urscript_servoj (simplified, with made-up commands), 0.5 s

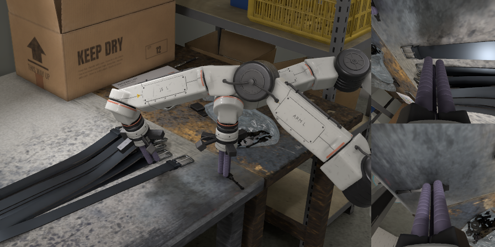R joints 109 -22 70 56 92 94 -79, 543 281 16, 0 -1 -100, 85 53 0, 10. L joints 125 12 -33 61 72 -100 -12, 685 455 60, 0 -42 -91, 0 91 -42, 10. Torso joints 601. Camera -552 1342 1035, 67 -55 -49, -62 -78 2
right: servoj([1.9032, -0.3765, 1.2132, 0.9849, 1.6044, 1.6377, -1.3712])
right: rq_move(234)
left: servoj([2.1786, 0.2151, -0.5688, 1.0604, 1.2587, -1.7476, -0.2071])
left: rq_move(233)
set_torso([0.601])

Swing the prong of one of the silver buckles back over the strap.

right: servoj([1.9383, -0.3393, 1.1906, 0.9901, 1.4786, 1.4532, -1.2484])
left: servoj([2.1422, 0.2201, -0.5587, 1.0747, 1.2494, -1.6924, -0.2572])
